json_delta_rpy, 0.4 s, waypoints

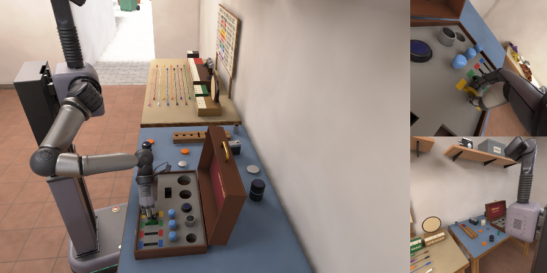R 228 -503 48, 4 1 -100, -22 -98 -2, 16, tips 12 25 104, 20 53 105, 5 53 106, -8 34 55. Base. Camera 153 -1141 803, 32 77 -56, 93 -36 4

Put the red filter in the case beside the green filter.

{"arm": {"position": {"x": 1.0, "y": 1.2, "z": 22.8}, "grip": 0.20, "thumb": {"thumb_x": 0.0, "thumb_y": -0.4, "thumb_z": 0.1}, "index": {"index_x": -0.5, "index_y": 1.0, "index_z": 0.0}, "middle": {"middle_x": 0.0, "middle_y": 1.1, "middle_z": 0.0}, "ring": {"ring_x": 0.0, "ring_y": 0.4, "ring_z": -0.4}}, "base": {"forward": 0.1, "left": -0.1, "turn_left": 0.0}}
